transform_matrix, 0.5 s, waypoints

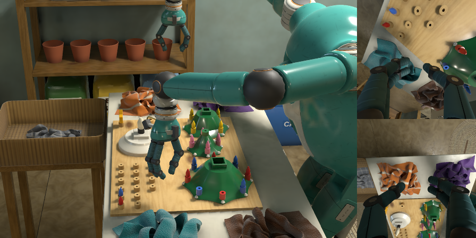R 461 -443 964, 0 0 -100, -100 -1 0, 47, tips 0 -32 145, 12 32 147, -12 31 147. L 541 262 877, 3 23 -97, -77 -61 -16, 26, tips 0 22 145, 12 -21 147, -12 -21 146. Base. Camera 631 1543 1714, -9 -88 -47, -100 9 1
right matrix: 0.008 -1.000 0.000 0.461 -1.000 -0.008 -0.002 -0.443 0.002 0.000 -1.000 0.964; gripper: 0.047; thumb: 0.000 -0.032 0.145; index: 0.012 0.032 0.147; middle: -0.012 0.031 0.147
left matrix: 0.635 -0.772 0.026 0.541 -0.756 -0.614 0.226 0.262 -0.159 -0.164 -0.974 0.877; gripper: 0.026; thumb: 0.000 0.022 0.145; index: 0.012 -0.021 0.147; middle: -0.012 -0.021 0.146
base: 0.000 0.000 0.000

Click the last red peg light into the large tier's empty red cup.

right matrix: 0.009 -1.000 0.000 0.461 -1.000 -0.009 -0.001 -0.442 0.001 0.000 -1.000 0.964; middle: -0.012 0.031 0.146
left matrix: 0.399 -0.917 0.031 0.649 -0.903 -0.386 0.191 0.276 -0.163 -0.104 -0.981 0.861; thumb: 0.000 0.022 0.146
